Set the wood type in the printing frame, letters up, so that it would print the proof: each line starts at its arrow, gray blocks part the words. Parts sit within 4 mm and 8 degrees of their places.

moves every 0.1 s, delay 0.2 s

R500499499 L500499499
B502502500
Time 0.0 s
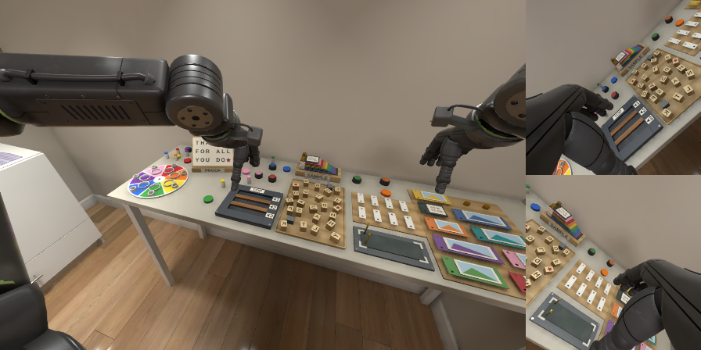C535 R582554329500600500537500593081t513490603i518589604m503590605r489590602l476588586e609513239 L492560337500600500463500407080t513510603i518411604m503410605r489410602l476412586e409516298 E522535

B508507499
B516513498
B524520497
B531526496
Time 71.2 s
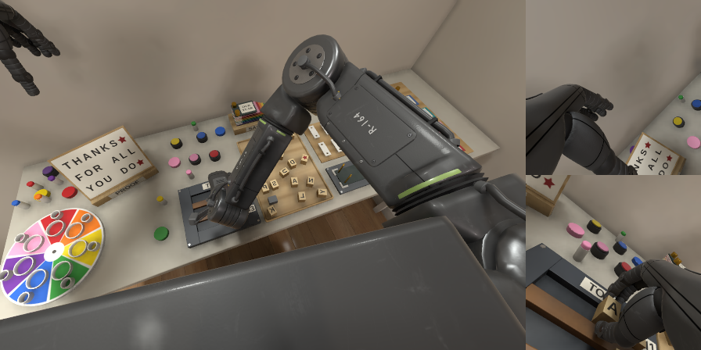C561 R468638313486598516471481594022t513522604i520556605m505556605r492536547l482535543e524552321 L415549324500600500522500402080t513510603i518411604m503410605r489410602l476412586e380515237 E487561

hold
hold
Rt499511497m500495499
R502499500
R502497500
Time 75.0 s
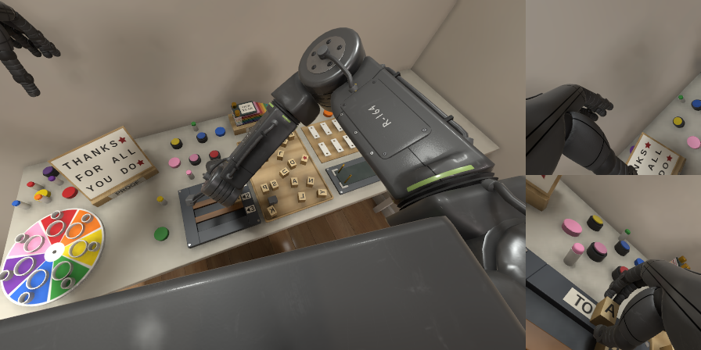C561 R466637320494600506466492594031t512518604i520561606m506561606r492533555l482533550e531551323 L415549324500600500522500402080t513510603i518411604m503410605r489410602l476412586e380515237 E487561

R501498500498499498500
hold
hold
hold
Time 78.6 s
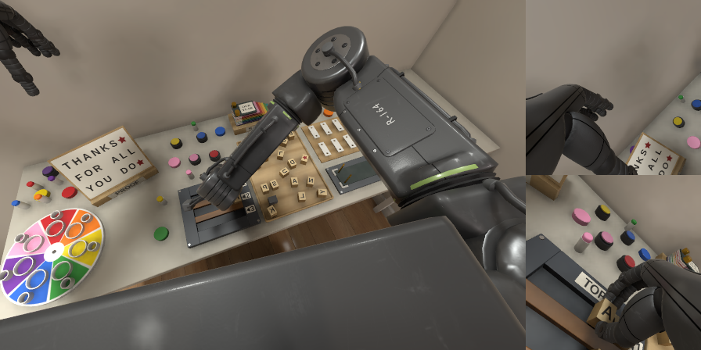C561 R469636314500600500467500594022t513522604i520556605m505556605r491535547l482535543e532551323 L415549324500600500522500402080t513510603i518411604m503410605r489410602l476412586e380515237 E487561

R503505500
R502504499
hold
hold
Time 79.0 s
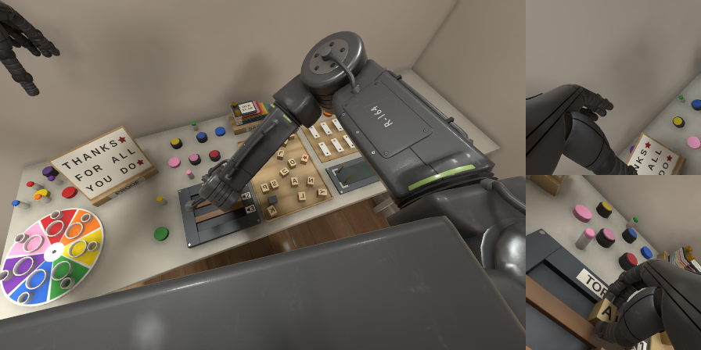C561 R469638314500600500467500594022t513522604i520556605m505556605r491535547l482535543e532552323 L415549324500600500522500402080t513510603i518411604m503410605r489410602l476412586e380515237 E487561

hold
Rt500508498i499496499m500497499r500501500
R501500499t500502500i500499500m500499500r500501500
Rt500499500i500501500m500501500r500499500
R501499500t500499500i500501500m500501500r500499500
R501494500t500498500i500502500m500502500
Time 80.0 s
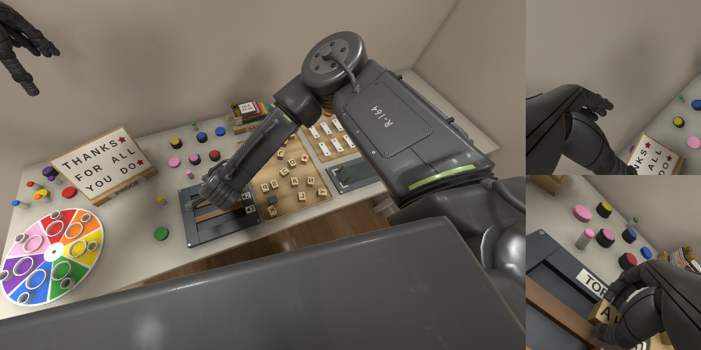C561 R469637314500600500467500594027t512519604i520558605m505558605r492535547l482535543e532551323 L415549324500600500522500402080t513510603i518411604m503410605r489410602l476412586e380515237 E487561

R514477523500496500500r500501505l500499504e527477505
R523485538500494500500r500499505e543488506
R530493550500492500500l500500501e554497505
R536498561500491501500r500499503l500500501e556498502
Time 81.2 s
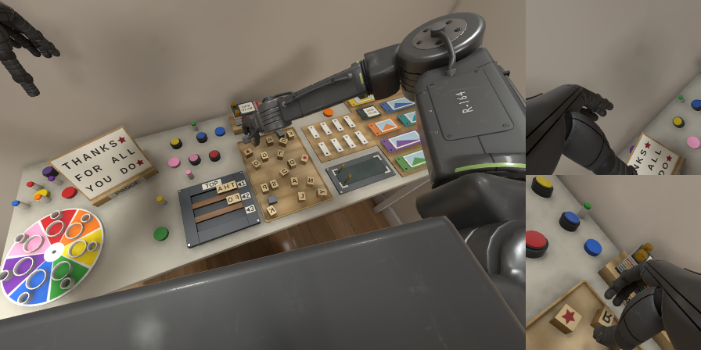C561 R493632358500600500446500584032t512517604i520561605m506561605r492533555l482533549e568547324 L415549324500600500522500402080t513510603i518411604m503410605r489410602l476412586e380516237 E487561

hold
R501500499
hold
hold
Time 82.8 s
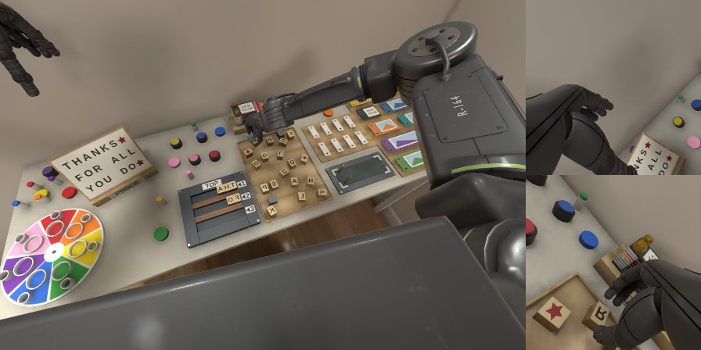C561 R495635361500600500445500584032t512517604i520561605m506561605r492533555l482533550e568549324 L415549324500600500522500402080t513510603i518411604m503410605r489410602l476412586e380516237 E487561

R500506501
R500506500
R501506499
R501505499
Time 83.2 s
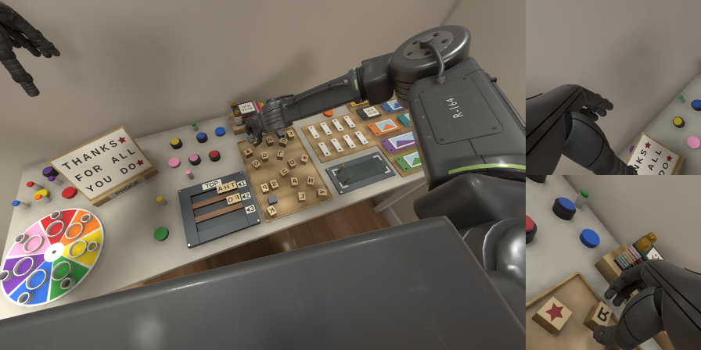C561 R494637361500600500445500584032t512517604i520561605m506561605r492533555l482533550e567551324 L415549324500600500522500402080t513510603i518411604m503410605r489410602l476412586e380516237 E487561

R501504499
hold
hold
hold
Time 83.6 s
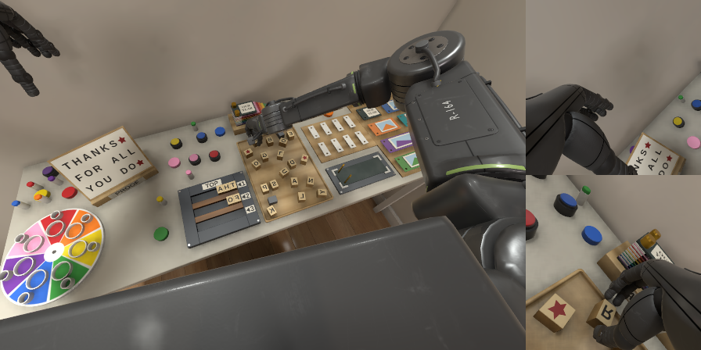C561 R494639361500600500445500584032t512517604i520561605m506561605r492533555l482533550e567552324 L415549324500600500522500402080t513510603i518411604m503410605r489410602l476412586e380516237 E487561

Rt500503500i500497500m500497500
R501500498t500505500i500495500m500495500
hold
R501499499t500504500i500496500m500495500
R501493499t501501500i499499500m500499500
R501485499t501506499i499497499m500498499r500501499l500500499
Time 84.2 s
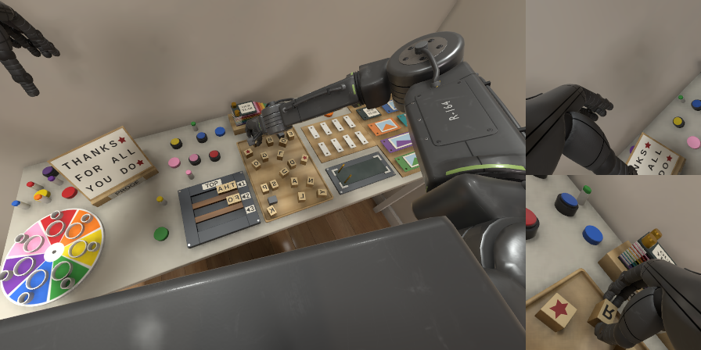C561 R494640361500600500445500584025t512520604i520557605m506558605r492533555l482533550e567553324 L415549324500600500522500402080t513510603i518411604m503410605r489410602l476412586e380516237 E487561

R501476499500499501500t501511497i499496498m500497498r500500497l500500498
R500469498500498500500t501512497i499495499m499496498e509485499
R499468496499494499500t501512497i499494499m499494498l501500498
R497472492497489498500r500500498l501501498
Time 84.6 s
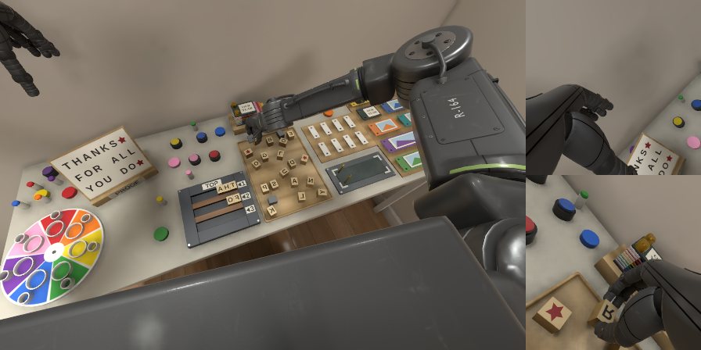C561 R494635361500600500445500584023t513521604i520557605m506557605r492534554l482533549e568550324 L415549324500600500522500402080t513510603i518411604m503410605r489410602l476412586e380516237 E487561

R495482486494480496500i500493498r500500498e497483500
R492491481492472493500t500511497r500500498l500500498e493490501
R489497475492464490500e490498502
R487498471492459489500i499494499r500500498l500500498
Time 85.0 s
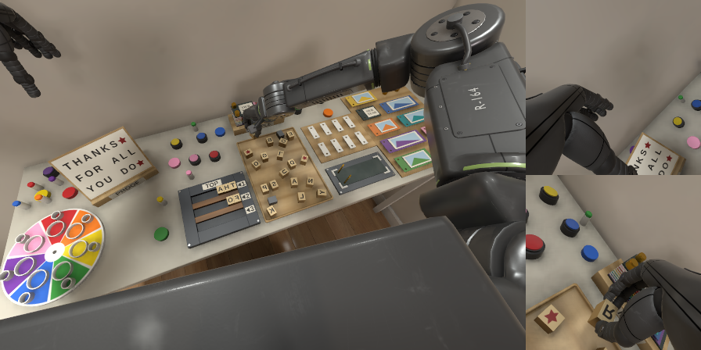C561 R493626359503600497435504576022t513522604i519556605m505556605r492533552l483533546e570543324 L415549324500600500522500402080t513510603i518411604m503410605r489410602l476412586e380516237 E487561

R486499469494456490500
R486499467496456492500
R488500467499456497500r500501498l500501499
R490500467500455501500
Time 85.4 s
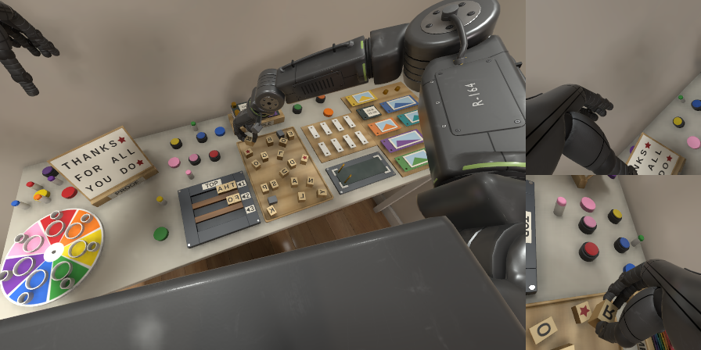C561 R489625349518598493409520537022t512522604i520556605m505556605r492533550l482533544e566542324 L415549324500600500522500402080t513510603i518411604m503410605r489410602l476412586e380515237 E487561

R491499468499455505500e498518501
R491499468498456508500
R490500468496456509500
R491500468494456510500
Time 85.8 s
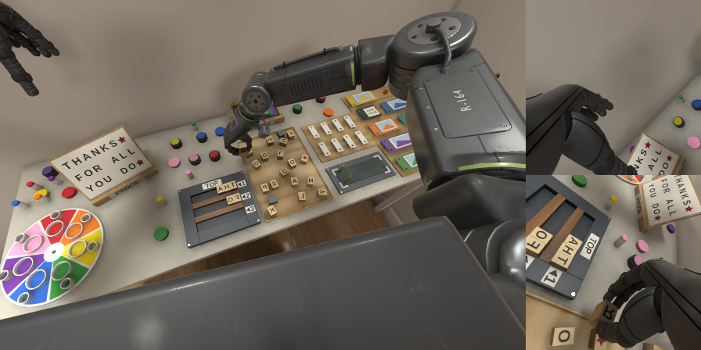C561 R485625338521598504404521483022t512522604i520556605m505556605r492534548l482534543e564547325 L415549324500600500522500402080t513510603i518411604m503410605r489410602l476412586e380516237 E487561

R491500469493456509500r499501499l500501499e485524500
R491500469493456508500
R489500470494456505500e467512501
R489500469495456503500e460505501
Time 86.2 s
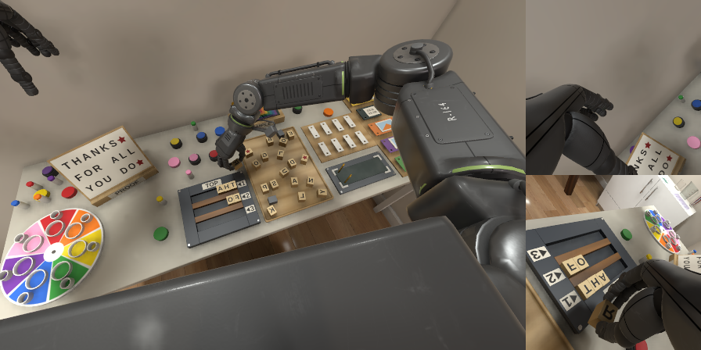C561 R481625327507600505425508434022t512522604i520556605m505556605r492534548l482534543e562556325 L415549324500600500522500402080t513510603i518411604m503410605r489410602l476412586e380515237 E487561

R488500469497456502500e455496500
R489501469499456501500e452490498
R490505470500458500500e449487495
R491510472500461500500e449487492
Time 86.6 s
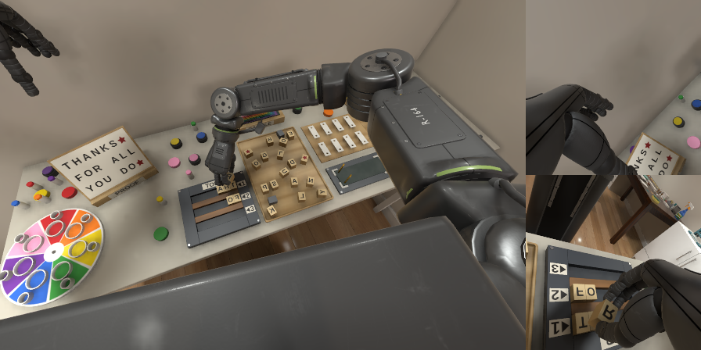C561 R477625315500600500471500404022t512522604i520556605m505556605r491535547l482535543e549558325 L415549324500600500522500402080t513510603i518411604m503410605r489410602l476412586e380516237 E487561

R492514477500468500500e457496491
R495515483500475500500e468503491
R498514489500485500500e482510494
R500510494500492500500e491507496
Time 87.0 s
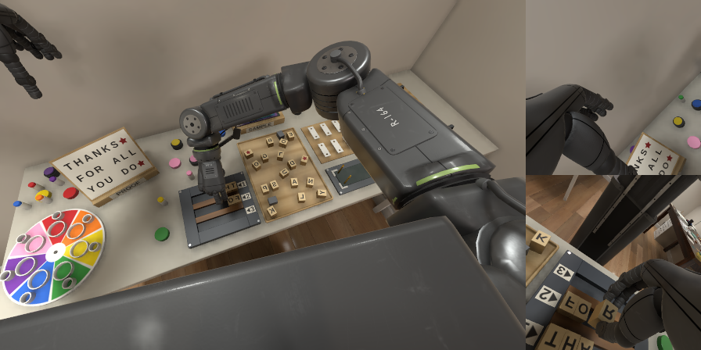C561 R473629306500600500520500402022t512522604i520556605m505556605r491535547l482535543e532555323 L415550324500600500522500402080t513510603i518411604m503410605r489410602l476412586e380516237 E487561

R501506497
hold
hold
hold
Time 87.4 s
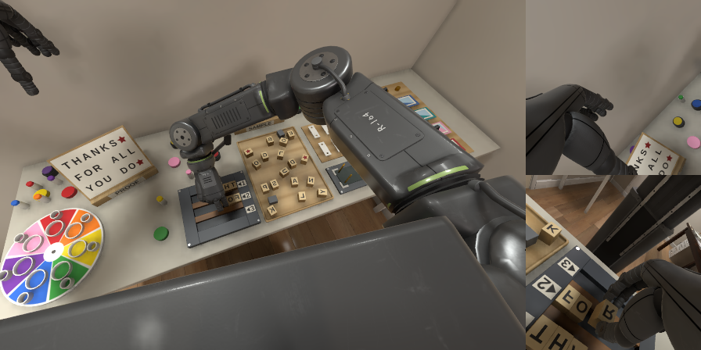C561 R472632303500600499534499406022t512522604i520556605m505556605r491535547l482535543e527556321 L415548324500600500522500402080t513510603i518411604m503410605r489410602l476412586e380515237 E487561

R501501500501500499500t500511497m500495499r500501500
R500502500501501497500
R500504500501501496500
R501505499
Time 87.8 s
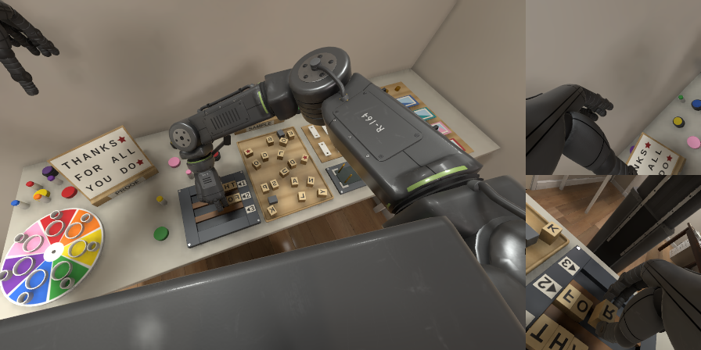C561 R472632303501600500534499406022t512522604i520556605m505557605r491535547l482535543e527556321 L415548324500600500522500402080t513510603i518411604m503410605r489410602l476412586e380515237 E487561

R502506499
R503506499e502508499
R503506500
R502505500
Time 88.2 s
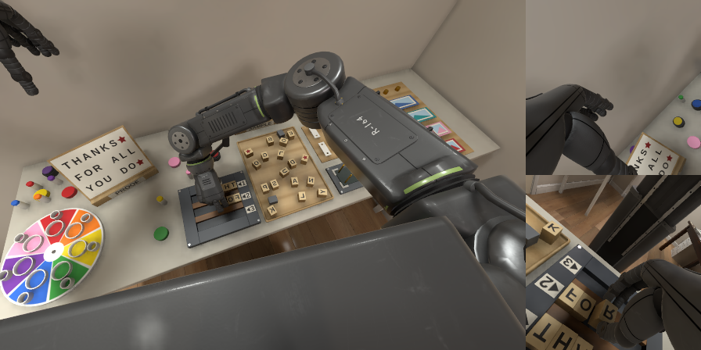C561 R472635303505600500533499406022t511522604i520556605m505557605r491536547l482535543e525558320 L415548324500600500522500402080t513510603i518411604m503410605r489410602l476412586e380515237 E487561

R502506500
R502506499
R503506500
R503504500
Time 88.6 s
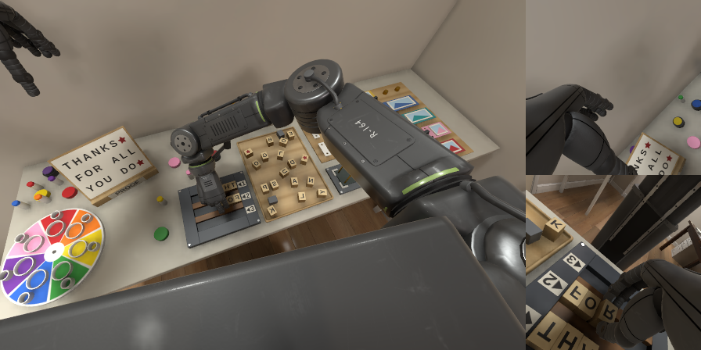C561 R472637303504600500533499406022t511522604i520556606m505557605r491536547l482535543e525561320 L415549324500600500522500402080t513510603i518411604m503410605r489410602l476412586e380515237 E487561

R502502500
hold
hold
Rt502510498
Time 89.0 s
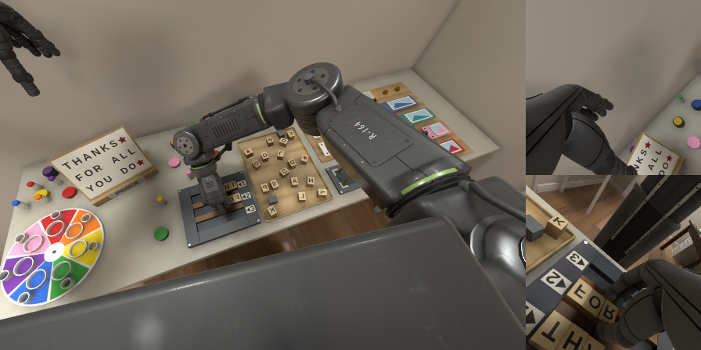C561 R473639303504600500533499406022t511522604i520556606m505557605r491536547l482535543e525562320 L415549324500600500522500402080t513510603i518411604m503410605r489410602l476412586e380515237 E487561

Rt501505499i500497499m500497499
R501500499t500499500i500501500m500501500
hold
Rt500499500i500502500m500502500
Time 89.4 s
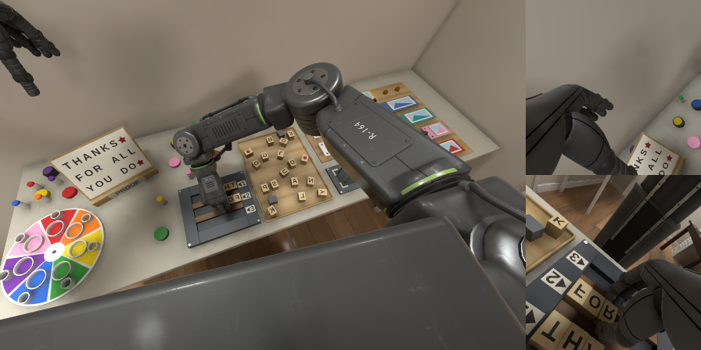C561 R473639303504600500533499406022t512522604i520556605m505557605r491536547l482535543e525562320 L415549324500600500522500402080t513510603i518411604m503410605r489410602l476412586e380515237 E487561

R501495499t500498500i500502500m500502500
R501489499t500497500i500504500m500504500
R502480500i500503500m500503500
R504475500500502500500i500503500r500500503l500499503e507482505
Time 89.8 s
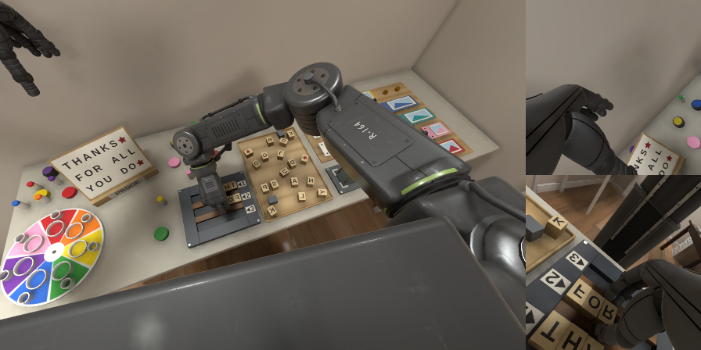C561 R473638303504600500533499406027t511520604i520559606m505559605r491536547l482535543e525562320 L415549324500600500522500402080t513510603i518411604m503410605r489410602l476412586e380515237 E487561

R508475500500508500500t501499500i500501500r500499503e513477507
R513478500500516501500r500498506l501498505e522477509
R521486501500525501500r500499503l500500503
R528493502500533501500r500500503
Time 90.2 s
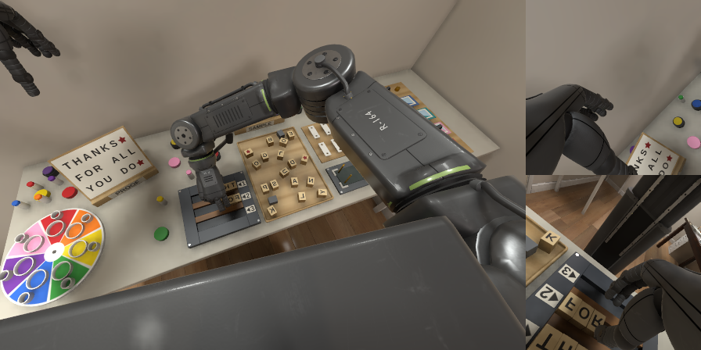C561 R474630304504600501528499404032t512518604i520562606m505562606r491535550l482534545e528556322 L415549324500600500522500402080t513510603i518411604m503410605r489410602l476412586e380516237 E487561

R534498502500539501500r500500502l500500501e560492509
R536499502500543501500l500500501e566489505
R536499502500544501500r500500502e567489499
R536499502500544501500l500500501e565487494 Le500499501
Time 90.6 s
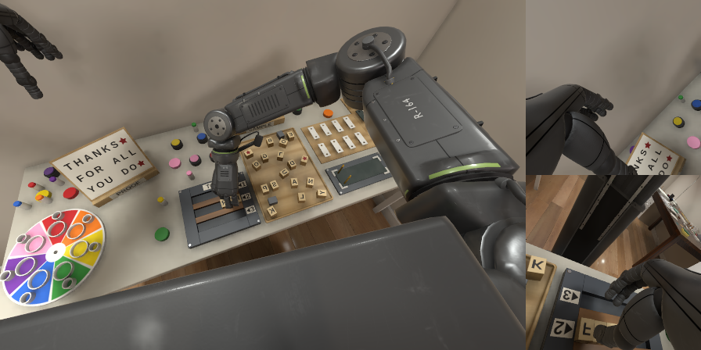C561 R484628304503600500486500401032t512518604i520562606m505562606r491534554l482534548e545551326 L415549324500600500522500402080t513510603i518411604m503410605r489410602l476412586e380515237 E487561

R536500502500544501500r500500501e562485489
R536502501500544501500e558487485
R534506502501542501500e555495482
R532510502501539501500e550505480
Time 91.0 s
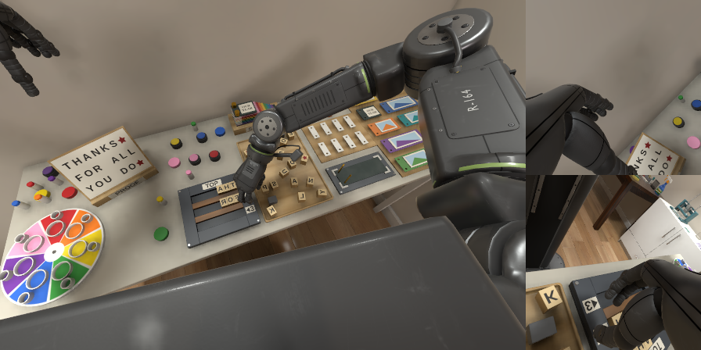C561 R496628305501600499436500423032t512518604i520562606m505562606r491534555l481534549e569545324 L415549324500600500522500402080t513510603i518411604m503410605r489410602l476412586e380516237 E487561

R526514501500533501500e538508483
R520515499500525500500e526511487
R512514499500515500500e516511492
R506510499500508500500e509510496
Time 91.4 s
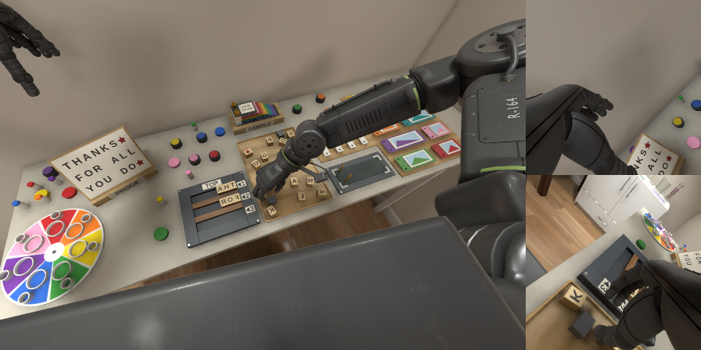C561 R507632306500600500408500461032t512518604i520562606m505562606r491534555l481534549e587545317 L415549324500600500522500402080t513510603i518411604m503410605r489410602l476412586e380516237 E487561

R502506499e502506498
Re501505499
hold
hold
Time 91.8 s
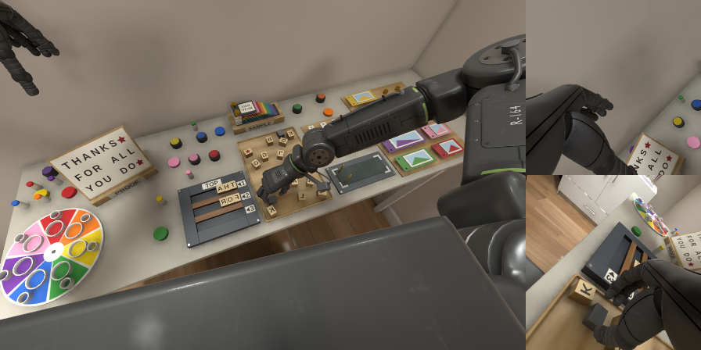C561 R509635306500600499405499470032t512518604i520562606m505562606r491534555l481534549e591548315 L415549324500600500522500402080t513510603i518411604m503410605r489410602l476412586e380516237 E487561

hold
R500501499
R499503499
R498505499e499509500
R499506499e499509500
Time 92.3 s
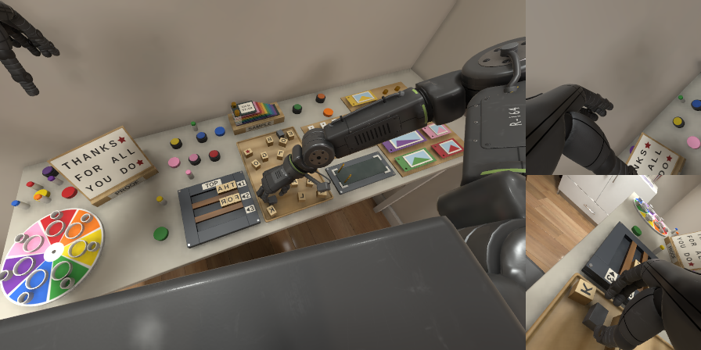C561 R509635306500600500405500470032t512518604i520562606m505562606r491534555l481534549e591549315 L415549324500600500522500402080t513510603i518411604m503410605r489410602l476412586e380516237 E487561

R500506499e500510499
R500506499e501509499
R500506499e500509499
R501507499e501508499
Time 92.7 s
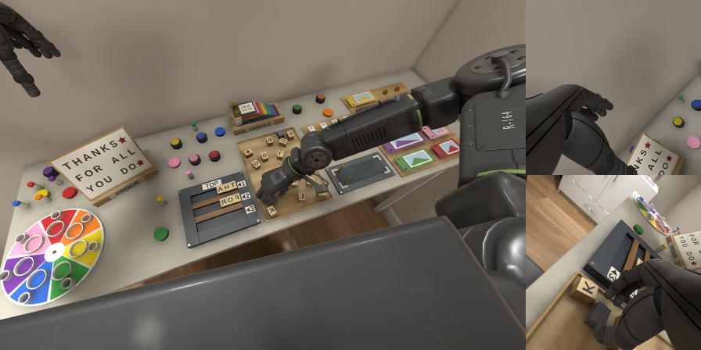C561 R509638306500600499405500470032t512518604i520562606m505562606r491534555l481534549e591552315 L415549324500600500522500402080t513510603i518411604m503410605r489410602l476412586e380516237 E487561

R501505499e500507499
Re501505499
R500501499
hold
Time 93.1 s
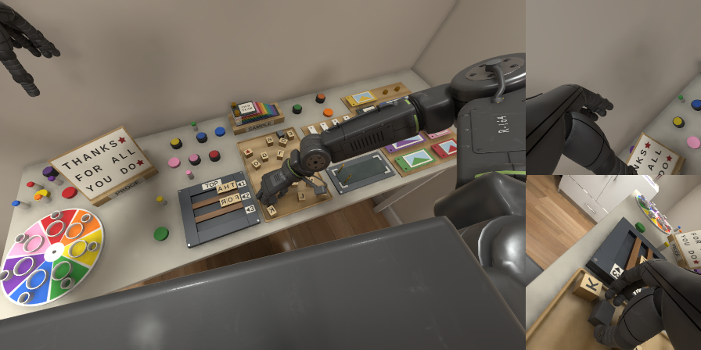C561 R509640306500600499405500470032t512518604i520562606m505562606r491534555l481534549e592555314 L415549324500600500522500402080t513510603i518411604m503410605r489410602l476412586e380516237 E487561

hold
hold
Rt501504501i500495500m500495500l501499501
R501501499i500494500e502505498
Rt500504500i500494500m500494500e502505498
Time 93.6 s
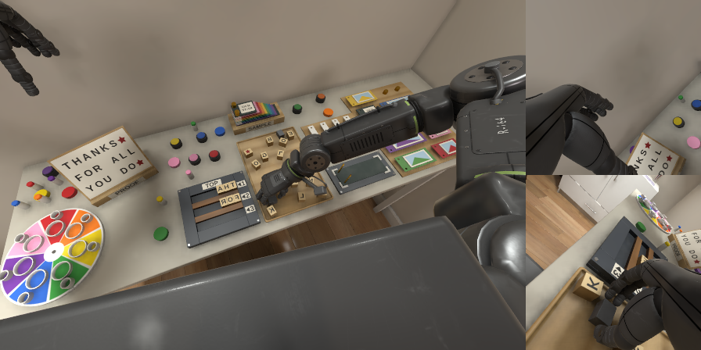C561 R509640306500600500405500470032t512518604i520562606m505562606r491534555l481534549e592555314 L415549324500600500522500402080t513510603i518411604m503410605r489410602l476412586e380516237 E487561

R501499499i500498499m500499499
R500493499t500507498i500497499m500497499e504502497
R500485499t501511497i499496498m500496498r500500497l500500498
R500476499t502513497i499494499m500494498l501500498
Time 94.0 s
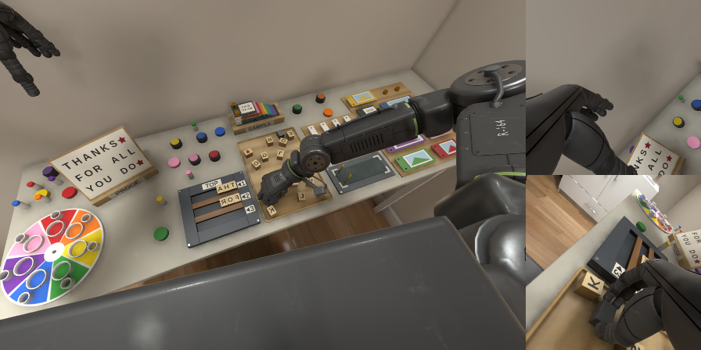C561 R509640306500600500405500470024t512520605i520557605m505557605r491534555l482533550e592556314 L415549324500600500522500402080t513510603i518411604m503410605r489410602l476412586e380516237 E487561

R500470498500499500500
R496468498500495500500r500500498l501500498
R491473498500489500500t501511497r500500498
R483482497500481500500r500500498l500500498
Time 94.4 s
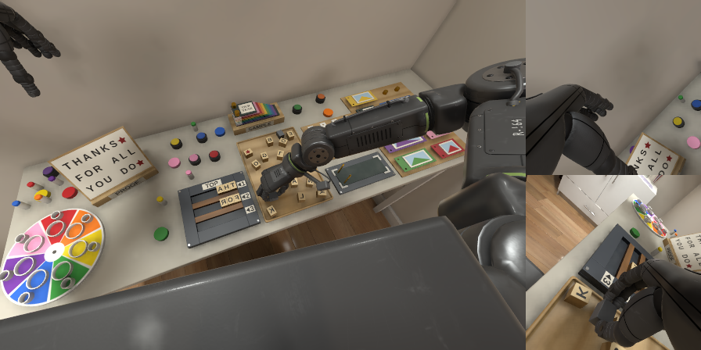C561 R509632306500600500405500469022t513522604i520557605m505557605r492534553l483533548e595554312 L415549324500600500522500402080t513510603i518411604m503410605r489410602l476412586e380516237 E487561

R477491497500474500500
R471497496500468500500r500500498l500500498
R467499495500464500500
R465499494500462500500e443510521
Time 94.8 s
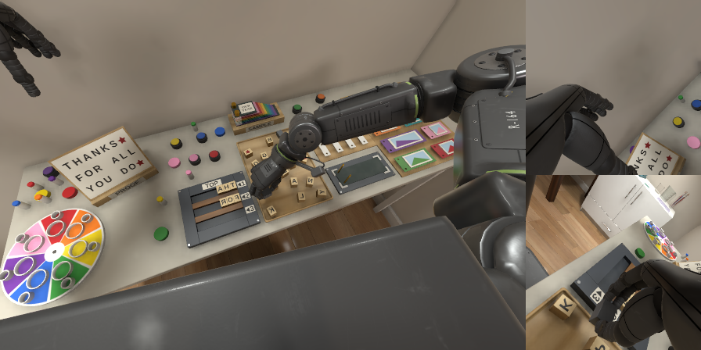C561 R502626306500600500415500447022t513522604i520557605m505557605r492534551l482533546e590552316 L415549324500600500522500402080t513510603i518411604m503410605r489410602l476412586e380516237 E487561

R465499494500461501500t500511497r500501498l500501499e441511517
R465499495500461501500e438509513
R465499495500461501500e434507509
R465500495500461500500e432504504
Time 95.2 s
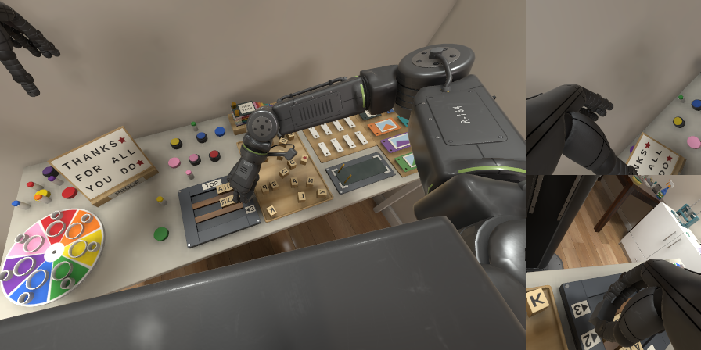C561 R490626304500600500449500414022t513522604i520557605m505557605r492534549l482533544e571555323 L415549324500600500522500402080t513510603i518411604m503410605r489410602l476412586e380516237 E487561

R466502495501461500500e431502499
R467506495501462500500r500501499l500501499e429498493
R469510495501465501500e433494489
R475513496500471501500
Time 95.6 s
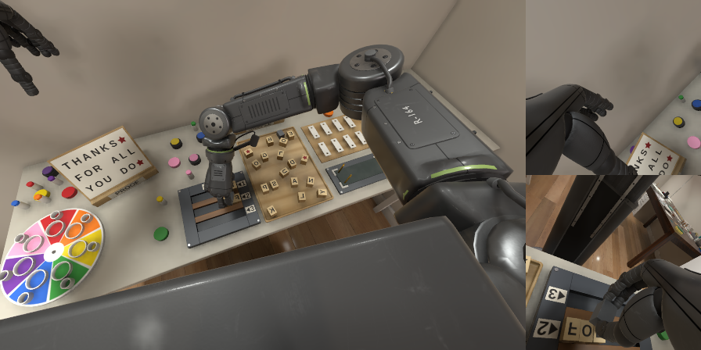C561 R477626302501600499496499400022t512522604i520556605m505557605r492535548l482534544e547557325 L415549324500600500522500402080t513510603i518411604m503410605r489410602l476412586e380515237 E487561

R482515497501478501500
R490513498501487500500
R496510499501493500500
hold
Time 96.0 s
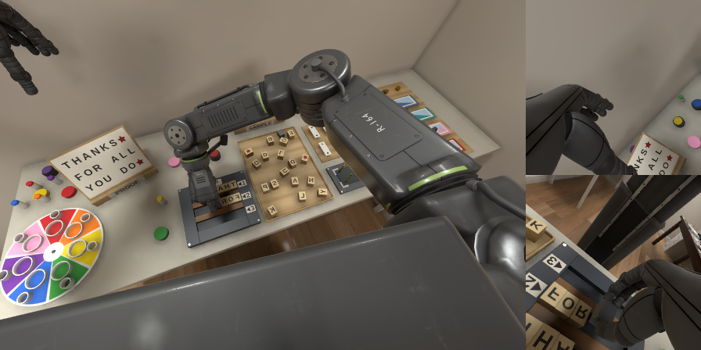C561 R468630302500600500531499405022t512522604i520556605m505557605r492536547l482535543e527557321 L415548324500600500522500402080t513510603i518411604m503410605r489410602l476412586e381515237 E487561

R501502499
hold
hold
hold
hold
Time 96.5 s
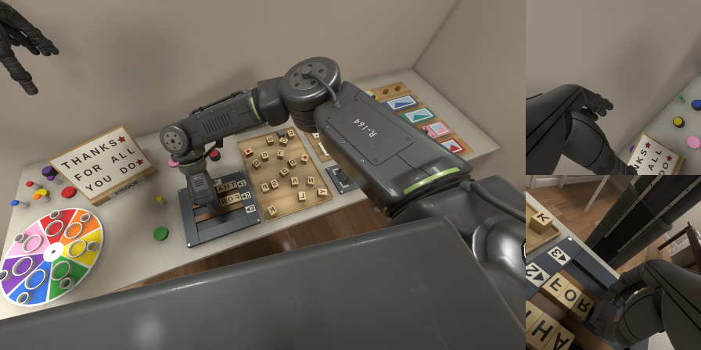C561 R467633301501600500534500406022t512522604i520556605m505557605r492536547l482535543e523559320 L415548324500600500522500402080t513510603i518411604m503410605r489410602l476412586e380515237 E487561

hold
hold
R502499500
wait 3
R501500499
R500502499500501500500
R500504499500502500500
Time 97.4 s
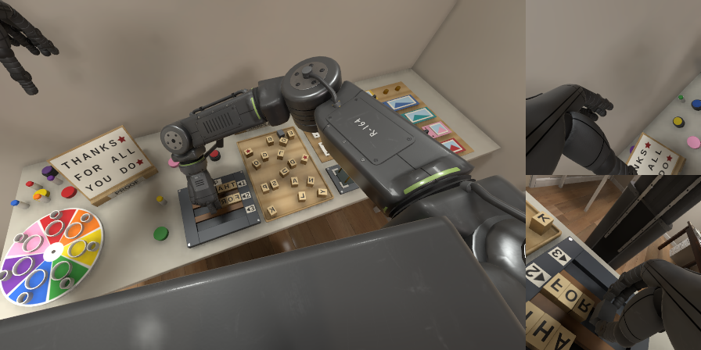C561 R467633302500600500534500406022t512522604i520556605m505557605r492536547l482535543e524559320 L415548324500600500522500402080t513510603i518411604m503410605r489410602l476412586e380515237 E487561

R501506499
R503506499t502510497
R503506500
R503506500
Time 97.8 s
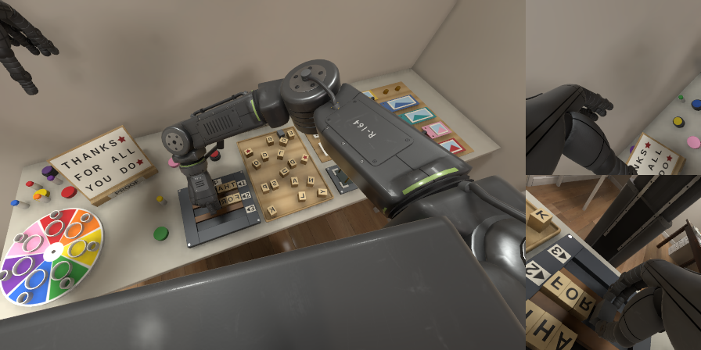C561 R467634301501600500532500405022t512522604i520556605m505557605r492536547l482535543e523560319 L415548324500600500522500402080t513510603i518411604m503410605r489410602l476412586e380515237 E487561

R502506500
R502505499
R502505499e501509498
R503505500
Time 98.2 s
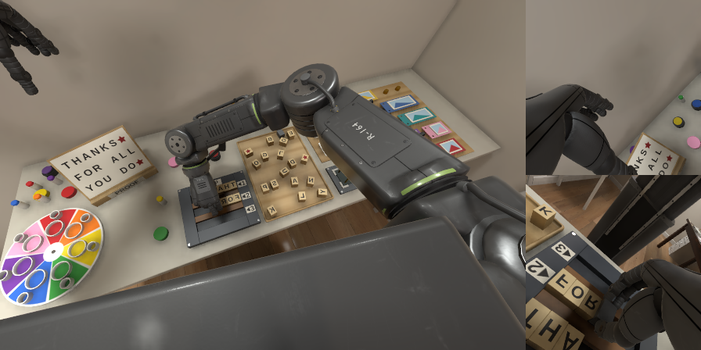C561 R468637302501600500532500405022t513522604i520556605m505556605r492536547l482535543e524562319 L415548324500600500522500402080t513510603i518411604m503410605r489410602l476412586e380515237 E487561

hold
R502502500
hold
hold
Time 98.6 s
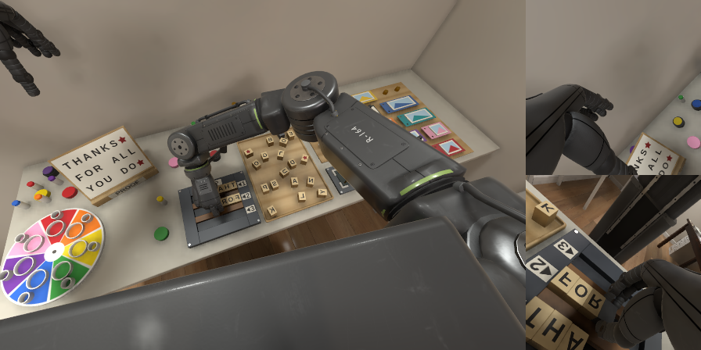C561 R468639302501600500532500405022t513522604i520556605m505557605r492536547l482535543e524565319 L415549324500600500522500402080t513510603i518411604m503410605r489410602l476412586e380515237 E487561

hold
hold
hold
hold
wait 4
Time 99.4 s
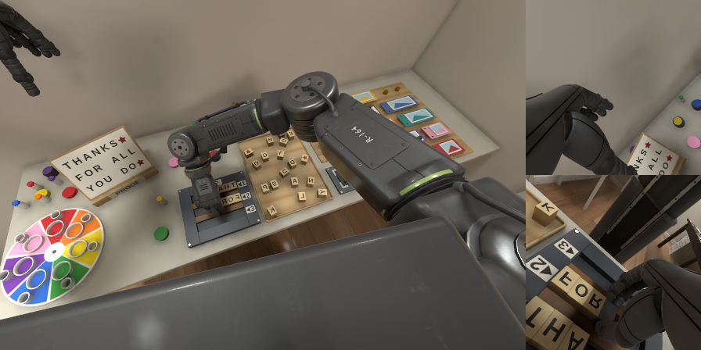C561 R468639302501600500532500405022t513522604i520556605m505557605r492536547l482535543e524565319 L415549324500600500522500402080t513510603i518411604m503410605r489410602l476412586e380515237 E487561

hold
Rt501506499i500496499m500497499
Rt500501500i500499500m500499500
Rt500499500i500501500m500501500
Rt500499500i500502500m500502500
R501495500t500498500i500502500m500502500
R501488499t500498500i500503500m500503500
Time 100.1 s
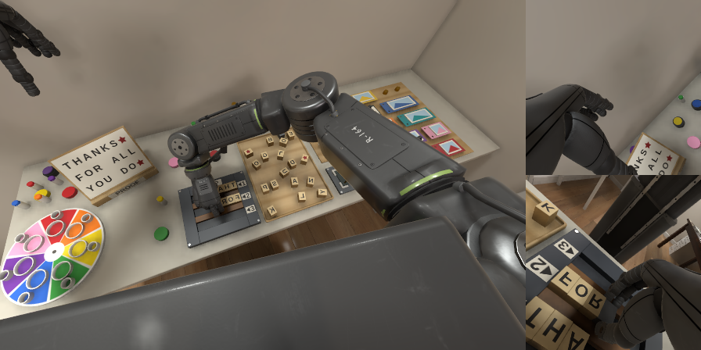C561 R468639302501600500532500405024t512521604i520557606m505558605r492536547l482535543e524565319 L415549324500600500522500402080t513510603i518411604m503410605r489410602l476412586e380515237 E487561

R502479499t500498500e503484504
R505473500i500503500r500498502l500498502e505477506
R514472504500502500500t500498500m500501500r500499505l500498505e512470509
R525476508500503500500e518463510
